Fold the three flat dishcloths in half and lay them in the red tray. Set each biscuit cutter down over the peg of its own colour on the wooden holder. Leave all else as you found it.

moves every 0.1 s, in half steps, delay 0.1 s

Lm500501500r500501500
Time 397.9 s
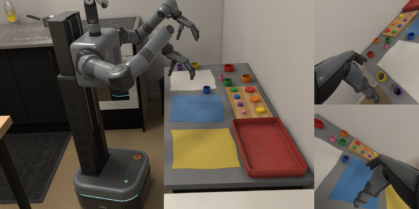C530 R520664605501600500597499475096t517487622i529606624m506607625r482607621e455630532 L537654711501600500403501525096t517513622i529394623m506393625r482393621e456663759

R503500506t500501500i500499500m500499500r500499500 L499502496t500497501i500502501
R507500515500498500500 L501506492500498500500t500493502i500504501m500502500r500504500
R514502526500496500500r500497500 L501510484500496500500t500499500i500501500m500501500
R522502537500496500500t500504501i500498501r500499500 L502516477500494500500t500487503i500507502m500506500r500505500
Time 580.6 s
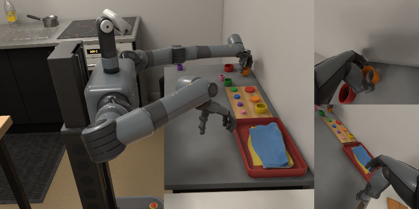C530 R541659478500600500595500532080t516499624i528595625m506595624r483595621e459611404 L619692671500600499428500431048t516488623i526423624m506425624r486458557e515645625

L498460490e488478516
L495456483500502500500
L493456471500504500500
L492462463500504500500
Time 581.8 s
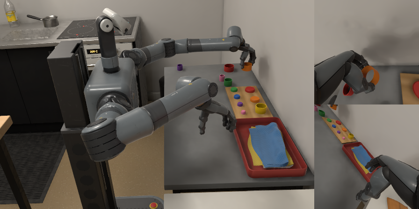C530 R541659478500600500595500532080t516499624i528595625m506595624r483595621e459611404 L614677646501600500417501444048t516488623i526423624m506425624r486457557e503641638

L489496433500514502500e491496506
L491498435500514500500e495496505
L494500436498514500500e496498503
L496500438498514500500
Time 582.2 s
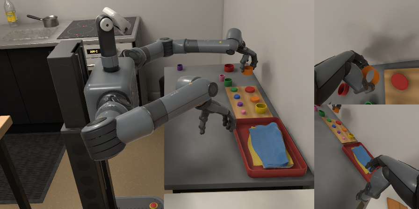C530 R541659478500600500595500532080t516499624i528595625m506595624r483595621e459611404 L612676629500600500411500454048t516488623i526423624m506425624r486457557e501641639

L498500438500514500500
L499504435500514500500t502488499
L499506435498514500500
L501506435498514500500
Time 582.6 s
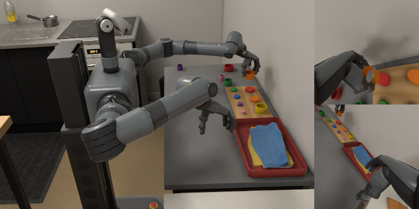C530 R541659478500600500595500532080t516499624i528595625m506595624r483595621e459611404 L611676617500600500408500462048t517488623i526423624m506425624r486457557e503642638

L504506439500514500500
L504508440500512500500
L503508445500512500500
L502508453500512500500
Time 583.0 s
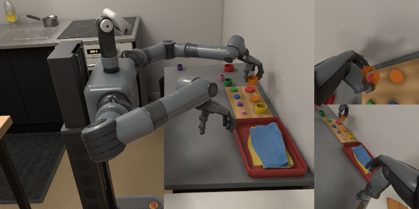C530 R541659478500600500595500532080t516499624i528595625m506595624r483595621e459611404 L612678604500600499404500471048t517488624i526423624m506425624r486457557e506644635

L501508459500510500500e513500490
L500510464500506500500e507500493
L499514468
L500520474
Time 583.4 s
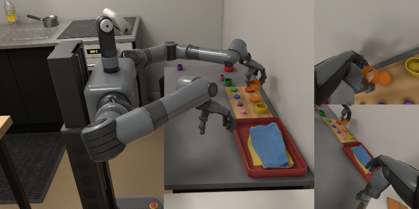C530 R541659478500600500595500532080t516499624i528595625m506595624r483595621e459611404 L612680595500600500403500477048t517488624i526423624m506425624r486457557e508645633

L501520480500502500500
L499516484
L500512486
L500510490
